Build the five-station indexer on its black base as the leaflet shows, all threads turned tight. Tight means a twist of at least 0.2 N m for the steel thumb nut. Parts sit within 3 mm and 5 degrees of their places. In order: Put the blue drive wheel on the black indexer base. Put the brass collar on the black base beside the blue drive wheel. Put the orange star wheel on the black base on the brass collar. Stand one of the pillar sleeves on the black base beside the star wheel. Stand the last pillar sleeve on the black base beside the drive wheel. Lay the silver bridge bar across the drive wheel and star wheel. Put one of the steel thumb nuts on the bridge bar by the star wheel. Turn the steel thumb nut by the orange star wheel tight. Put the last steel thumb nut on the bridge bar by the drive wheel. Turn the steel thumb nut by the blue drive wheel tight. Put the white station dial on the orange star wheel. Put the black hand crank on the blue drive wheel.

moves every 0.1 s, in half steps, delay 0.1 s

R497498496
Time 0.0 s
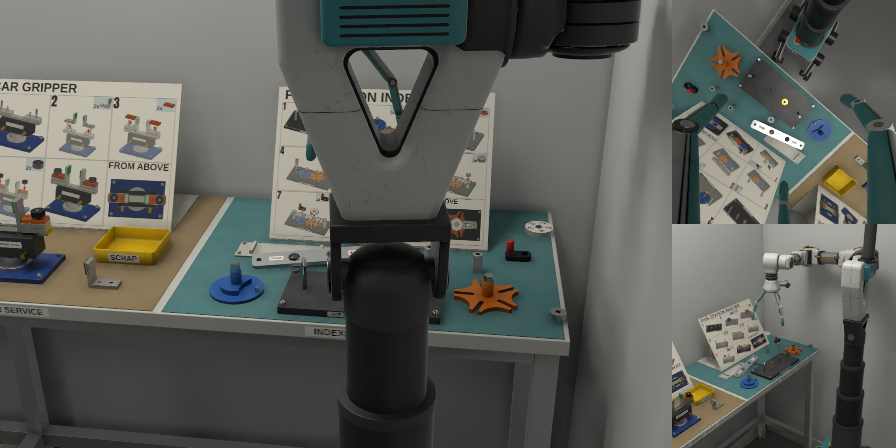C525 R500616578500600500400500499175t500404700i583548700m417548700e590555568

B501503500
B504510500
B508520500
B512530500
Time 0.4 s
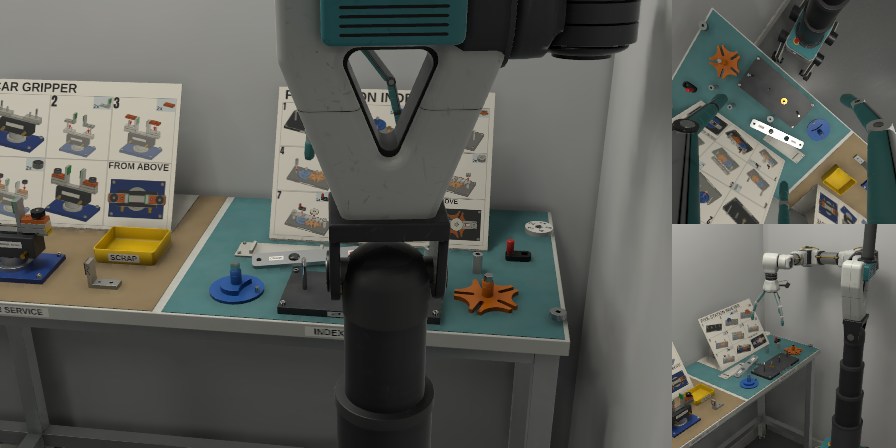C525 R499615578499600500400499499175t500404700i583548700m417548700e589555568

B516539499
B519547499
B522554500
B524558500
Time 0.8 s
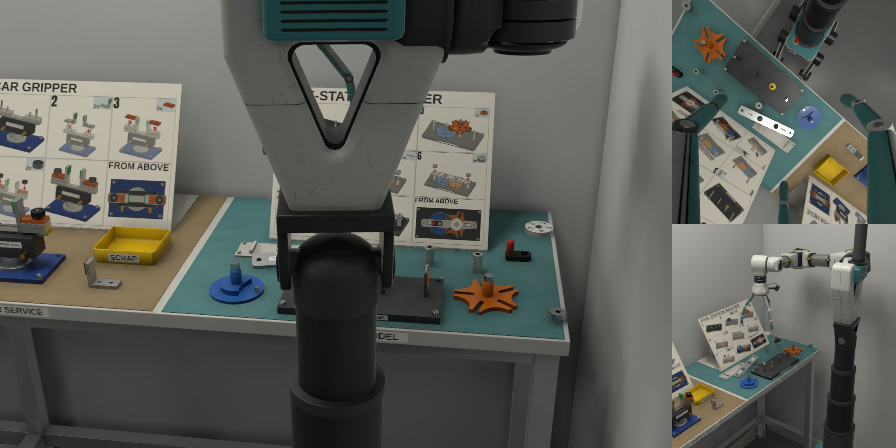C525 R480616585500600500400500499175t500404700i583548700m417548700e571555575

B526561499
B526563499
B526564500
B525562500
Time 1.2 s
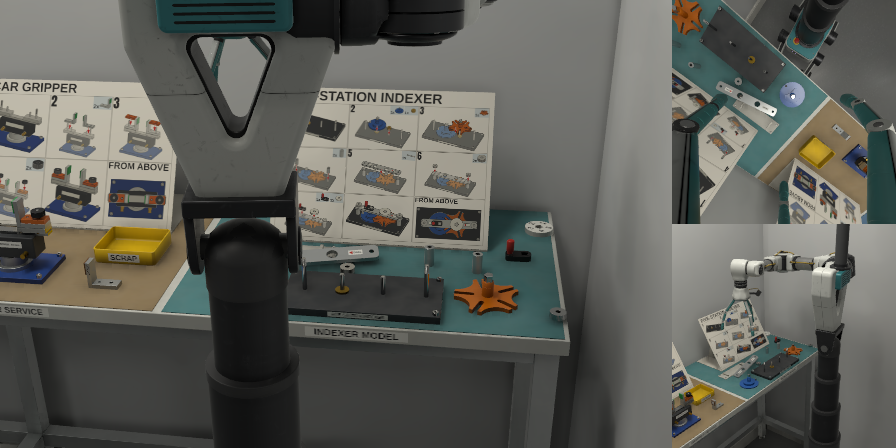C525 R450616597500600500400500499175t500404700i583548700m417548700e540555587

R501498498 B525559500
B523555500
B520549500
B517542499
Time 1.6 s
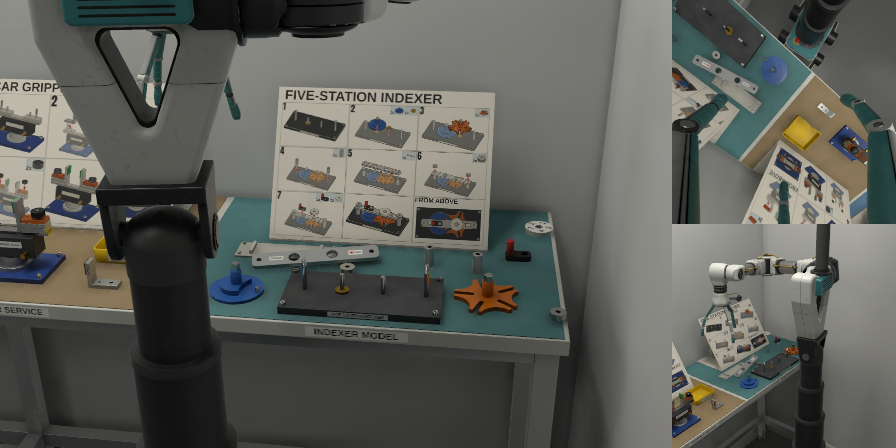C525 R426616607500600500400500499175t500404700i583548700m417548700e517555596

B514533499
B510524500
B505514500
hold
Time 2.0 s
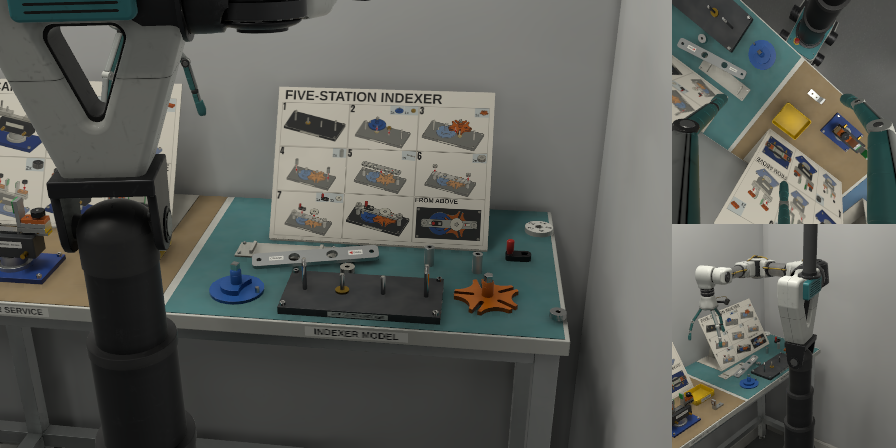C525 R415616611500600500400500499175t500404700i583548700m417548700e508555600

hold
hold
hold
hold
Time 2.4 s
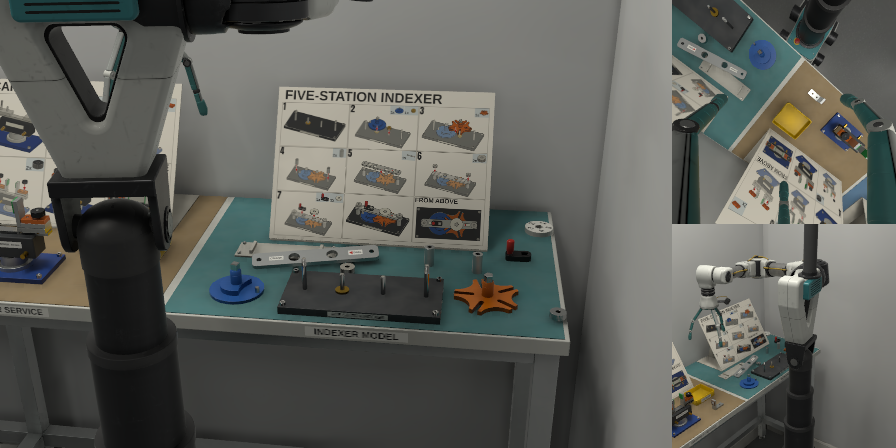C525 R417616611500600500400500499175t500404700i583548700m417548700e507555600

hold
hold
hold
hold
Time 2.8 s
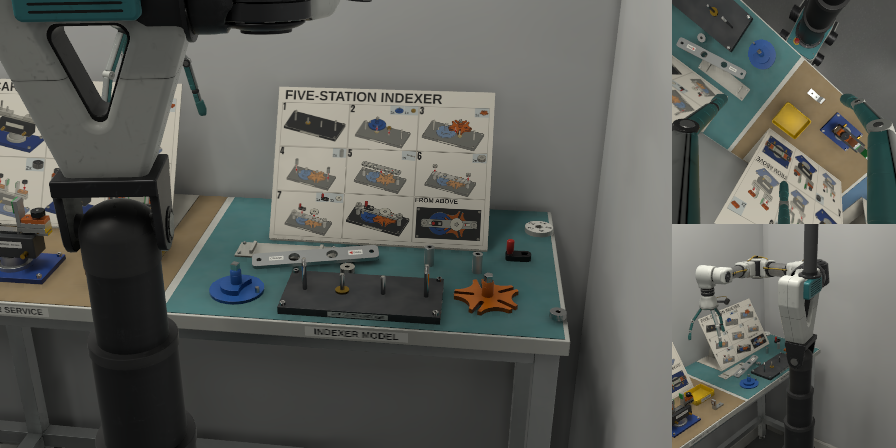C525 R416616611500600500400500499175t500404700i583548700m417548700e506555601

R499498497
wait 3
R497488496t500504500i496498500m504498500
R497478496t500510500i492495500m508495500
R496470498t500512500i490494500m510494500
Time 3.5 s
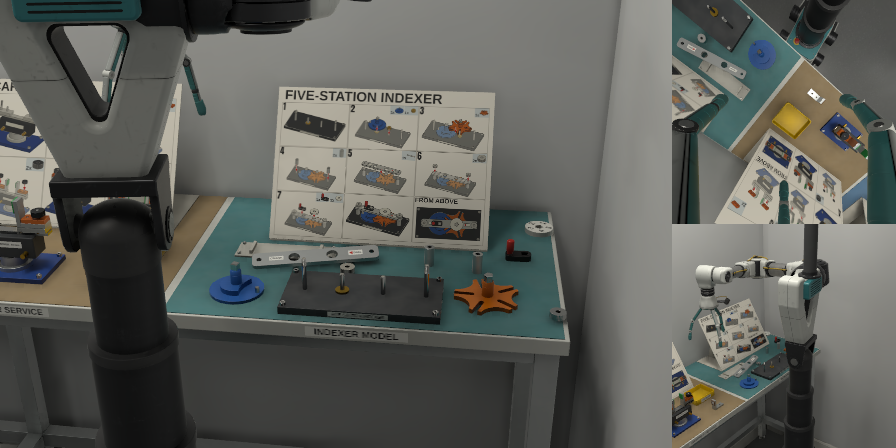C525 R416615611500600500400500499174t500407700i581546700m419547700e506555601

R496470498t500511500i490495500m510495500
R498476499t500511500i490495500m510495500
Rt500511500i491495500m509495500
Rt500511500i491494500m509494500
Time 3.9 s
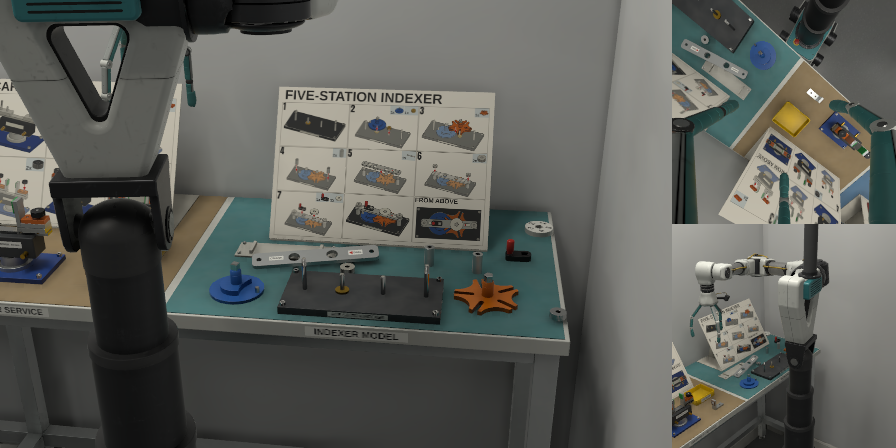C525 R416611611500600500400500499142t500423700i567539700m433539700e506553601

R497496496t500511500i491494500m509494500
R497498496t500511500i491494500m509494500
Rt500511500i490495500m510495500
Rt500511500i490495500m510495500
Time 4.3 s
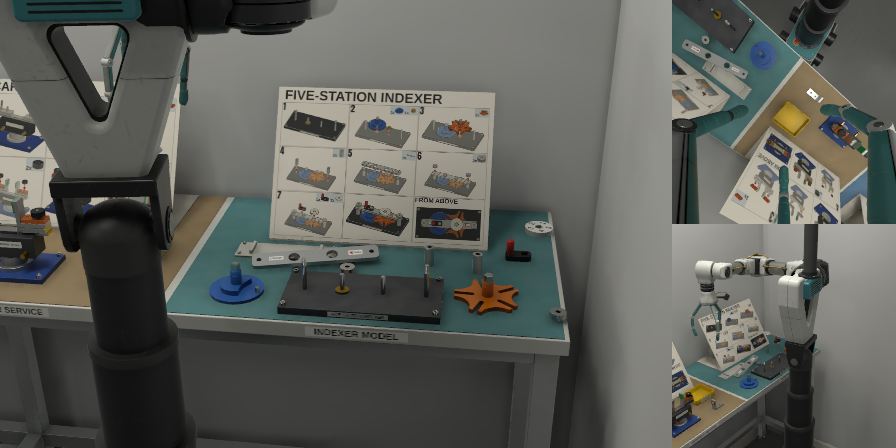C525 R416611611500600500400500499114t500437700i556532700m444532700e506552601

Rt500511500i490495500m510495500
R496498496t500511500i490494500m510494500
Rt500512500i490494500m510494500
R494496495t500512500i490494500m510494500
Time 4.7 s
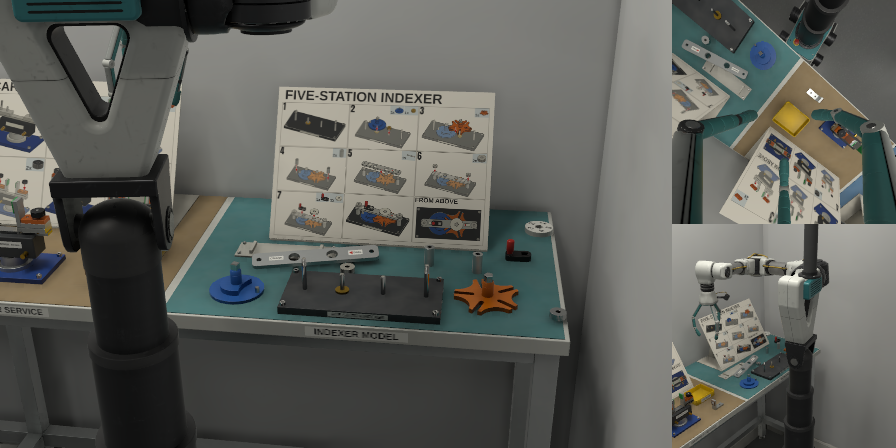C525 R416611611500600500400500499082t500454700i541524700m459524700e506552601

Rt500512500i490494500m510494500
Rt500512500i490494500m510494500
Rt500513500i489494500m511494500
Rt500506500i490494500m510494500
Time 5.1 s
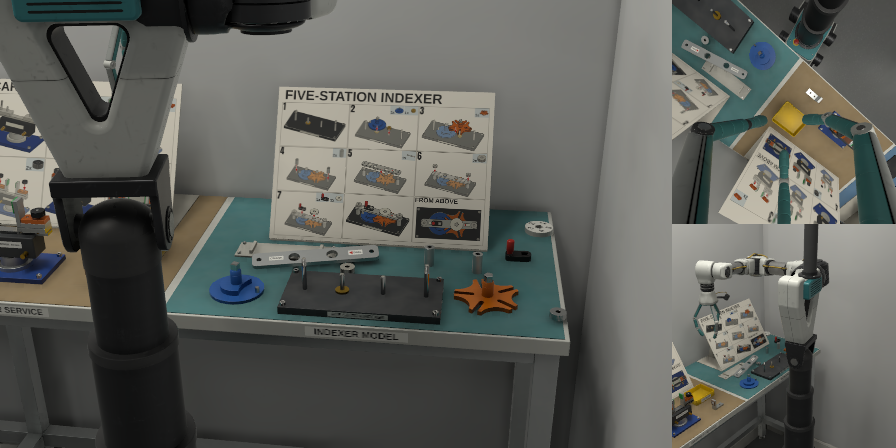C525 R416610611500600500400500499051t500470700i529517700m471517700e506552601

Rt500505500i495497500m505497500
Rt500503499i498499499m502499499
R498500499t500508498i494496498m506496498
R497502501t500501500i499499500m502499500
